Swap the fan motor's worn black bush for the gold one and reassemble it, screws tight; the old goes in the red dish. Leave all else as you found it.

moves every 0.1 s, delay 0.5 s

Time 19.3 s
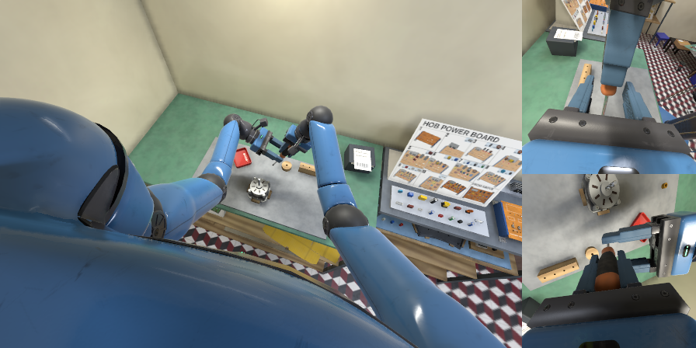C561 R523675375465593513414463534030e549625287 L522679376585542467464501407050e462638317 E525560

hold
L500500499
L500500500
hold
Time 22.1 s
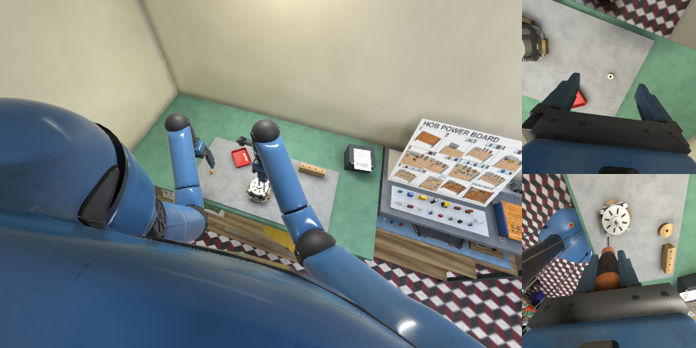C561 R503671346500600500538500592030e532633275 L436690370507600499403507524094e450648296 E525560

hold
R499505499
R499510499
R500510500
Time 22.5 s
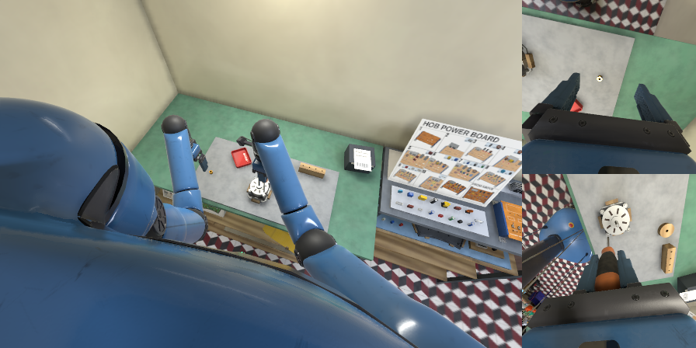C561 R503671346500600500538500592030e532633275 L430690369500600500406500534094e450649294 E525560

R500507500 L500499500
R500505500
R500504500
R500504500
R500504500
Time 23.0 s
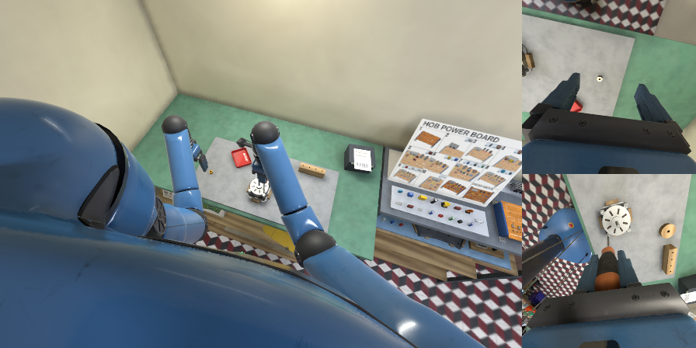C561 R502673346500600500538500592030e532633274 L430690369500600500406500533094e450649294 E525560

hold
hold
hold
R499504500500476500500
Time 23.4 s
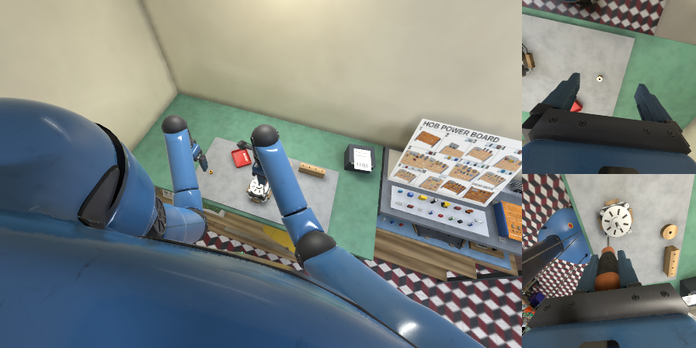C561 R502676346500600500538500592030e532634274 L430690369500600500406500533094e450649294 E525560

R499504499500452500500
R499503499500444501500
R500503499500443501500
R500503499500443501500
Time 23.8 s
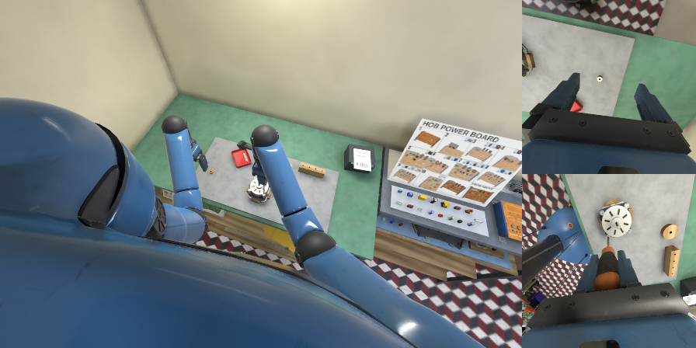C560 R502676346500600500538500592030e532634274 L430690370500600500406500533094e450649294 E525560

R500503499500443500500
R499503499500443500500
R500503499500443500500
R500503499500443500500
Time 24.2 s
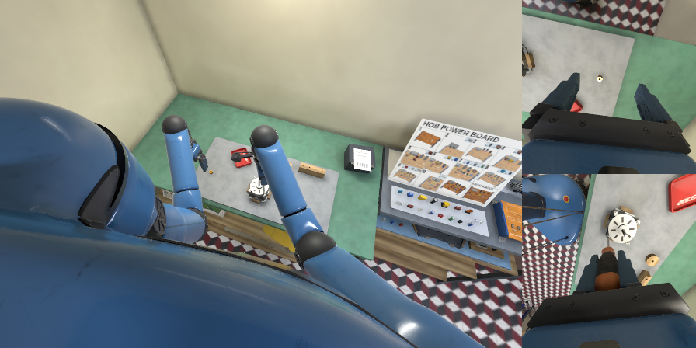C561 R502676346500600500472500596030e532634274 L430690369500600500406500533094e450649294 E525560

R500503499500443500500
R501503499500443500500
R501503499500443500500
R501503500500443500500
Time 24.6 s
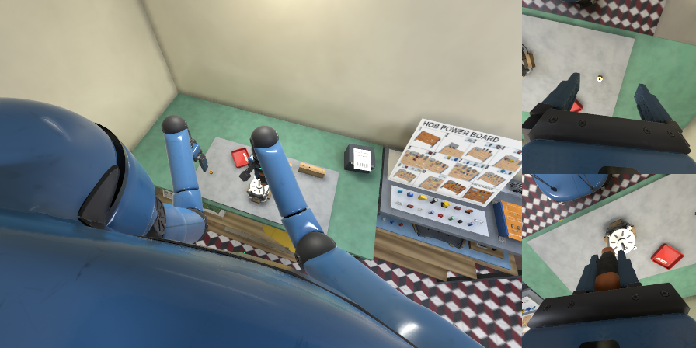C561 R502676345500600500409500541030e532634274 L430690369500600500406500533094e450649294 E525560

R501503500500443500500
R501503500500442500500
R501503500500442500500
R501503500500443500500
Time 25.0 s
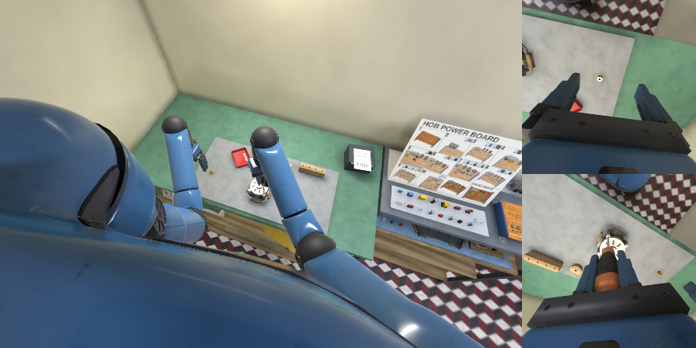C561 R502676345500600500410500457030e532634273 L430690369500600500406500533094e450649294 E525560

R501503500500443500500
R501503501500443501500
R501503501500443501500
R501503501500443501500
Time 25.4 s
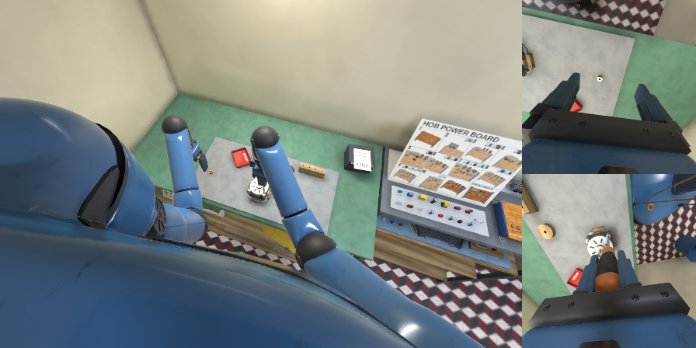C561 R502676345500600500474500403030e532634273 L430690369500600500406500533094e450649294 E525560

R500502501500447500500
R500498501500467500500
R500494500501492500500
R500494500501522500500
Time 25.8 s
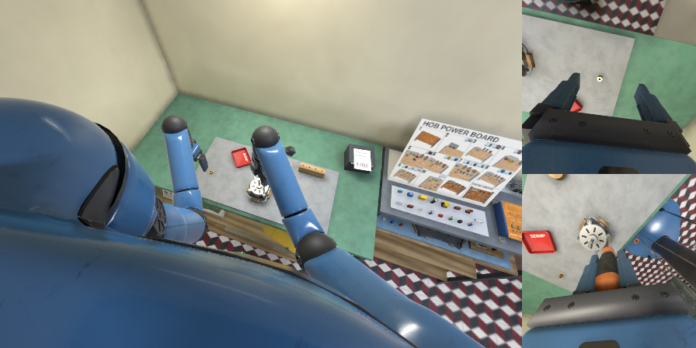C561 R503676345500600499557499418030e532634273 L430690369500600500406500533094e450649294 E525560

R500497499500545500500
R500499498500555500500
R500499498500557500500
R499499499500557500500
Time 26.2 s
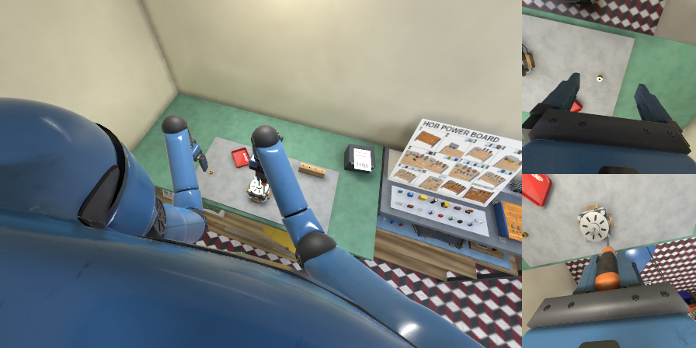C561 R503675345500600500594499465030e532634273 L430690369500600500406500533094e450649294 E525560

R499500500500557500500
R499500500500556500500
R499499500500557500500
R499499500500557500500
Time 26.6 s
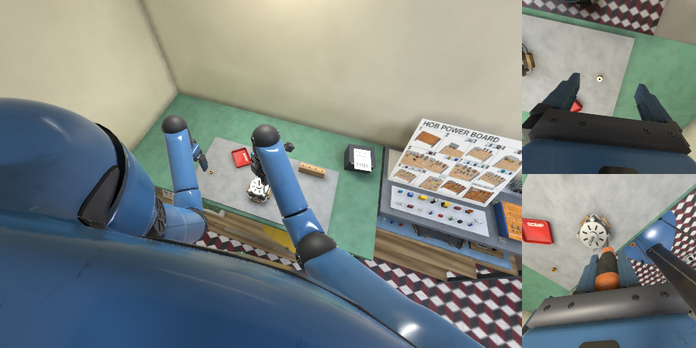C561 R503674345500600500551500414030e532634273 L430690369500600500406500533094e450649294 E525560

R499500500500557500500
R499500500501557500500
R499499500501556500500
R499499500500556500500
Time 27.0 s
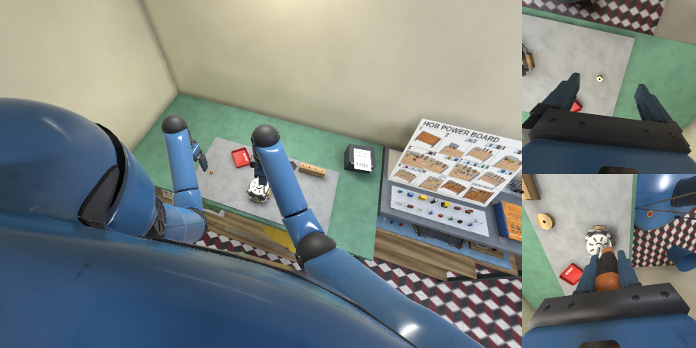C561 R503674345500600500468500405030e532634273 L430690369500600500406500533094e450649294 E525560

R499499501500557500500
R500500501500557500500
R500500501500557500500
R501499501500557500500
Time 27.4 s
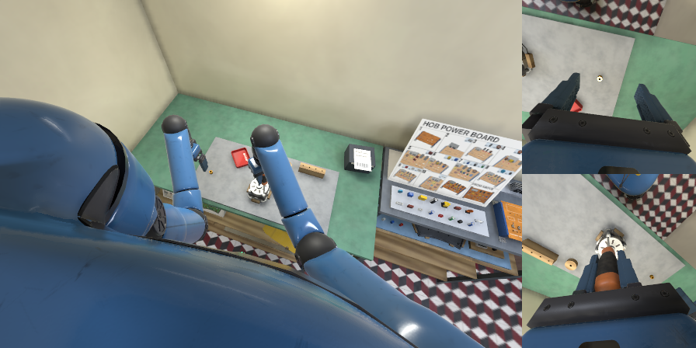C561 R502674345500600500407500464030e532634273 L430690369500600500406500533094e450649294 E525560

R501499501500557500500
R501500500501557500500
R501500500501557500500
R501499500500557500500
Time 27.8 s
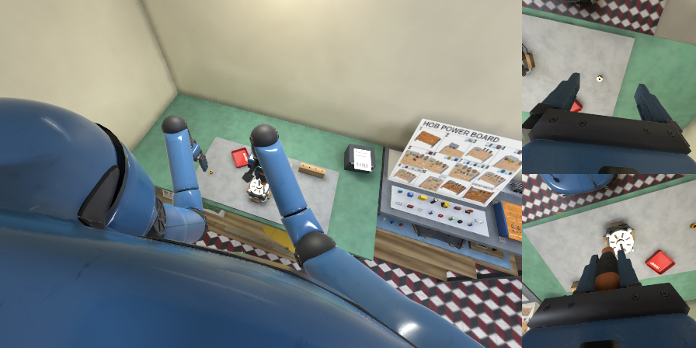C561 R502675345500600500412500548030e532634273 L430690369500600500406500533094e450649294 E525560

R501500500500553500500
R500504500500532500500
R500508500500511500500
hold
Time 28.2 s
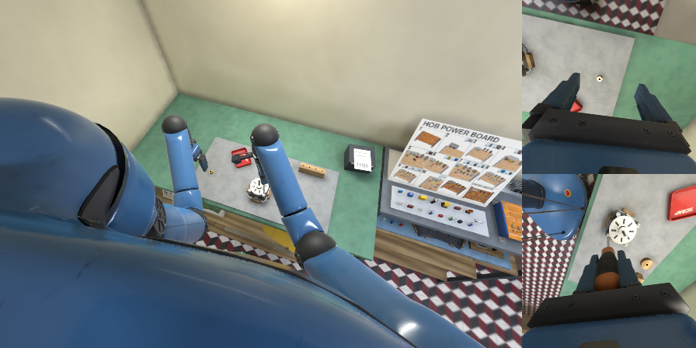C561 R502675345500600500481500598030e532634274 L430690369500600500406500533094e450649294 E525560

R500503499
hold
hold
R500503500500475500500
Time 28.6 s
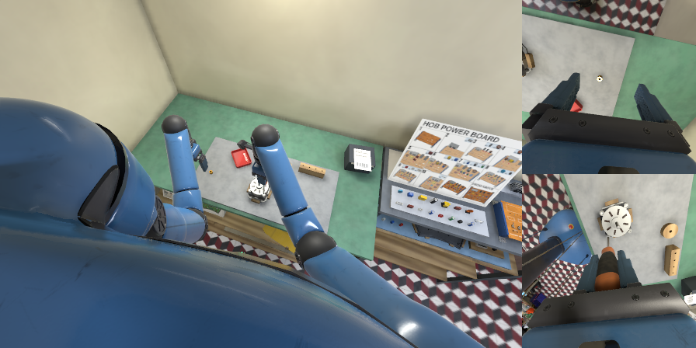C561 R502676346500600500541500591030e532634274 L430690369500600500406500533094e450649294 E525560

R499503500500451500500
R499503499500444500500
R499503499500442500500
R500503499500442500500
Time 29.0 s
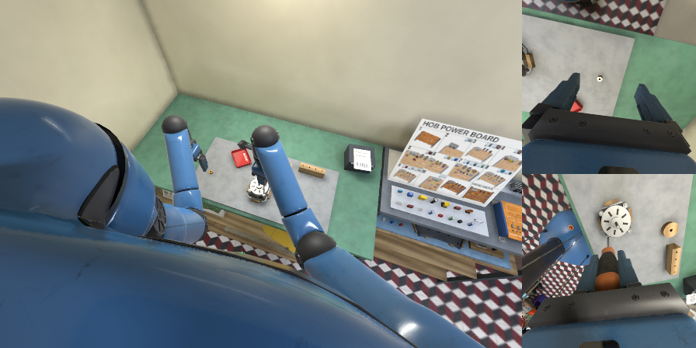C561 R502676346500600500542500591030e532634274 L430690369500600500406500533094e450649294 E525560

R500503499500442500500
R500503499500442500500
R500503499500442500500
R500503499500442500500
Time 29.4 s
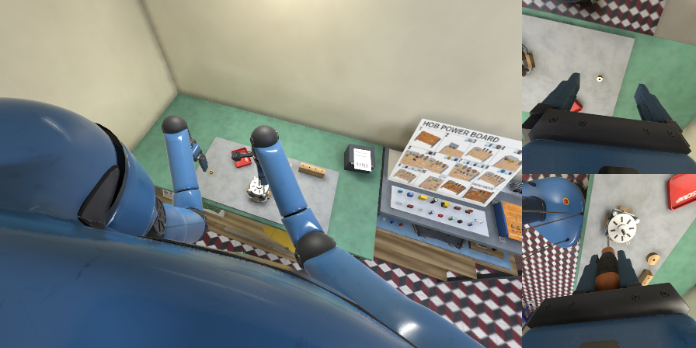C561 R502676346500600500475500597030e532634274 L430690369500600500406500533094e450649294 E525560

R501503499500442500500
R501503499500442500500
R501503499500442500500
R501503500500442500500
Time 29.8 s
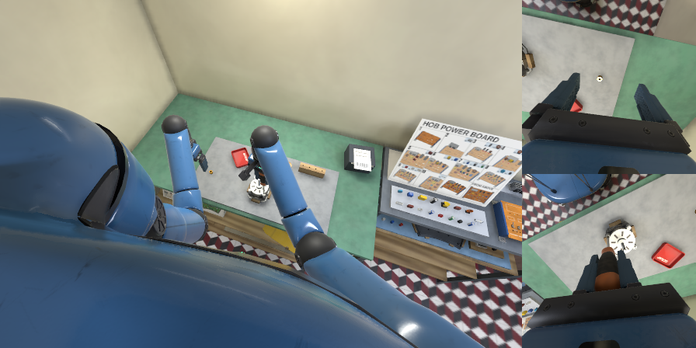C561 R502676345500600500410500543030e532634274 L430690369500600500406500533094e450649294 E525560

R501503500500442500500
R501503500501442500500
R501503500501442500500
R501503500500442500500
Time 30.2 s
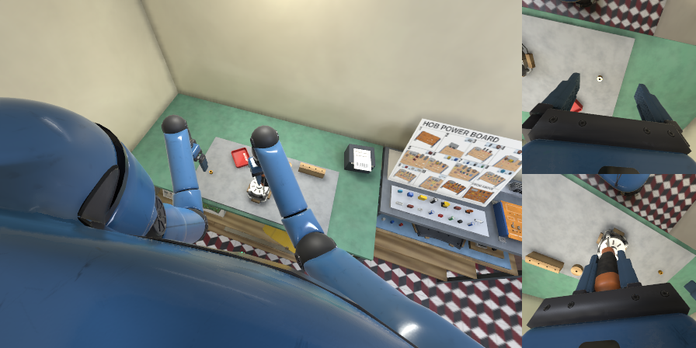C561 R502676345500600500409500459030e532634273 L430690369500600500406500533094e450649294 E525560

R502503501500442501500
R502503501500441501500
R501503501500442500500
R500503501500442500500
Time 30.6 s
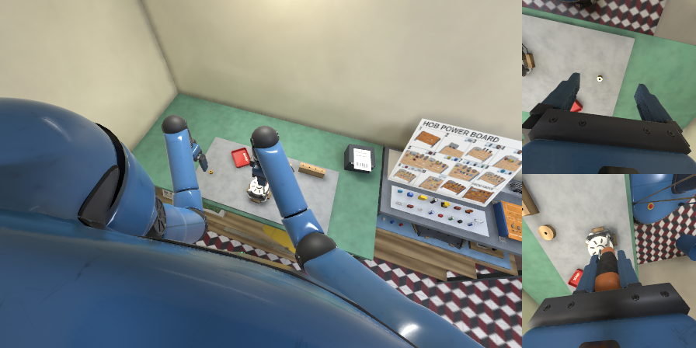C561 R502676345500600500462500407030e532634273 L430690369500600500406500533094e450649294 E525560

R500503501500446500500
R500499501500466500500
R500495500500491501500
R500494499501522501500
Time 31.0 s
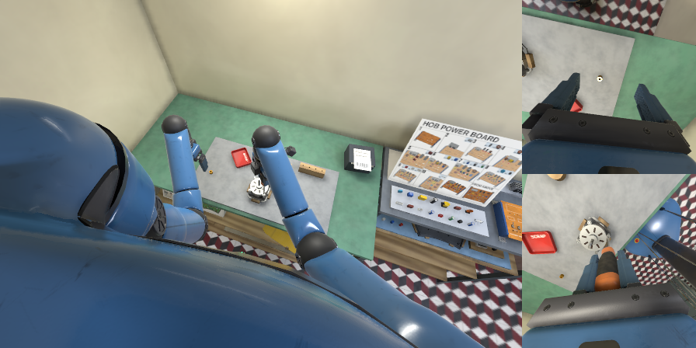C561 R503676345500600499556500417030e533634273 L430690369500600500406500533094e450649294 E525560

R500497499501546500500
R500499498500554499500
R500499498500556500500
R499499499500557500500
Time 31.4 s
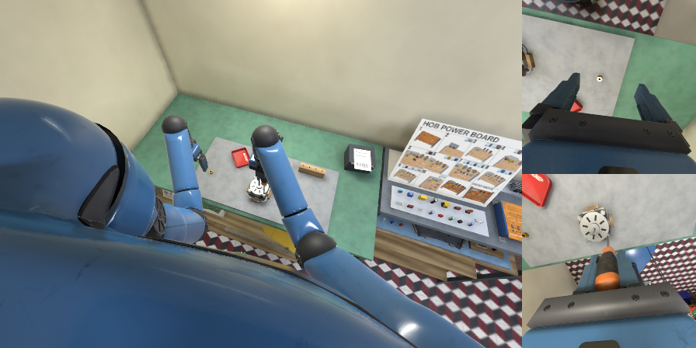C561 R503675345500600499594499465030e532634273 L430690369500600500406500533094e450649294 E525560

R499500500500557500500
R499500500500557500500
R499500499500557500500
R499499499500557500500
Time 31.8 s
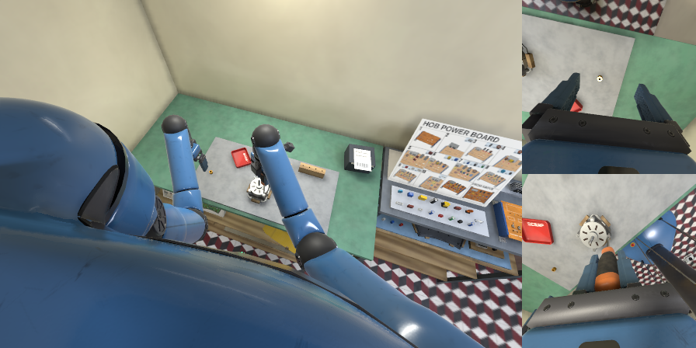C561 R503674345500600500552500414030e532634273 L430690369500600500406500533094e450649294 E525560

R499499500500557500500
R499499501500557500500
R499500501500557500500
R499500501500556500500
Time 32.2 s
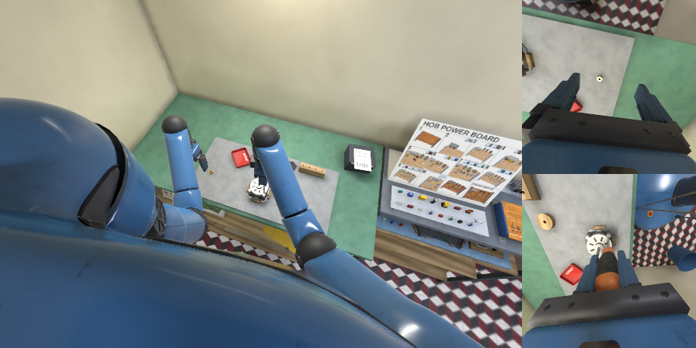C561 R503674344500600500467500406030e532634273 L430690369500600500406500533094e450649294 E525560

R499499501501556500500
R500499501501557500500
R500500500500557500500
R500500500500557500500
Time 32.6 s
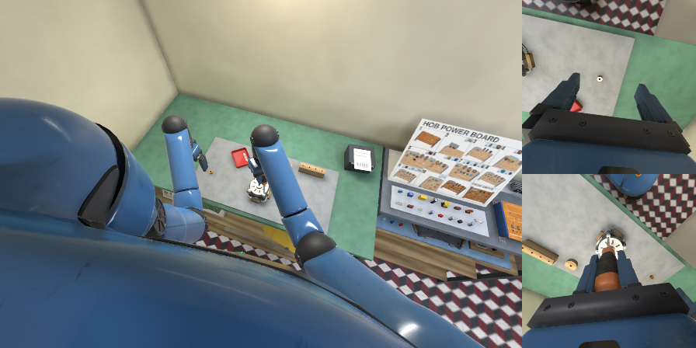C561 R502674345500600500407500464030e532634273 L430690369500600500406500533094e450649294 E525560

R501499501500557500500
R501499501500557500500
R501499501500557500500
R501500500501557500500
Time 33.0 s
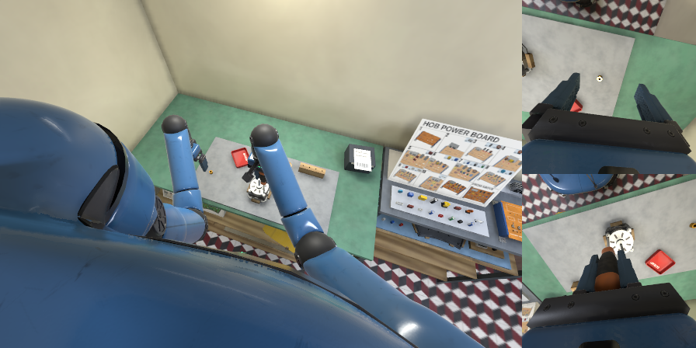C561 R502674345500600500413500549030e532634273 L430690369500600500406500533094e450649294 E525560

R501500500501553500500
R501504499500533500500
R500508500
R500506500
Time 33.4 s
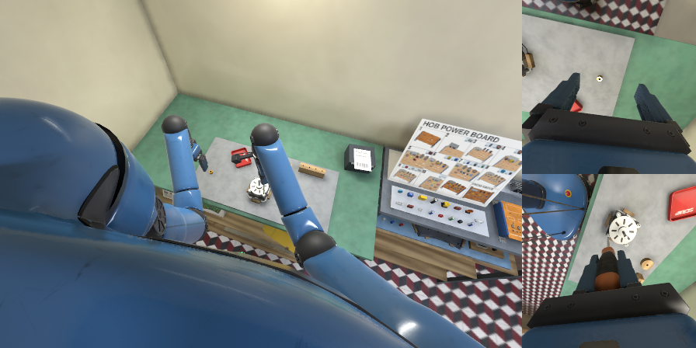C561 R502674345500600500481500598030e532633274 L430690369500600500406500533094e450649294 E525560

hold
hold
R500503500500476500500
R499504499500451500500
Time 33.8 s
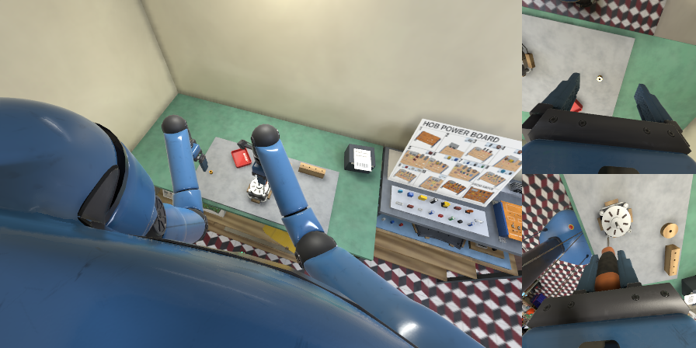C561 R502676346500600500542500591030e532634274 L430690369500600500406500533094e450649294 E525560

R499503499500443500500
R499503499500443500500
R500503499500442500500
R500503499500442500500
